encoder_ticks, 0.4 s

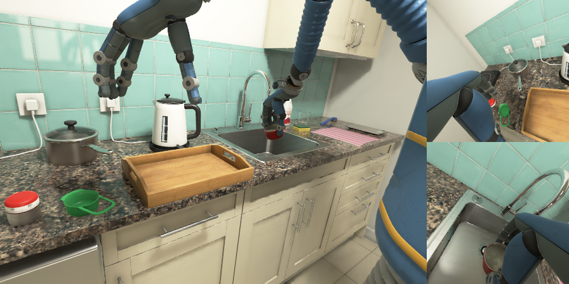R joints 132 -9 -41 130 -36 13 78, 458 -610 92, -12 -1 -99, 49 -87 -5, 78, tips 27 22 198, 37 127 200, 7 126 200, -22 120 194. L joints 131 14 51 87 97 52 -111, 787 46 310, 0 0 -100, -100 0 0, 154, tips 26 17 196, 37 -167 199, 7 -168 200, -22 -169 194. Torso joints 344. Camera 560 548 380, 16 -93 -32, -98 -19 7
3554,1942,1586,3530,1640,2200,2930,78,27,22,198,37,127,200,7,126,200,-22,120,194,3542,2207,2629,3040,3153,2645,789,154,26,17,196,37,-167,199,7,-168,200,-22,-169,194,344

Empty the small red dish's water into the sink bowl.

3560,1910,1663,3436,1609,1921,2899,64,29,54,193,36,107,197,7,113,197,-22,119,194,3543,2208,2628,3041,3152,2644,790,154,26,17,196,37,-167,199,7,-168,200,-22,-169,194,344
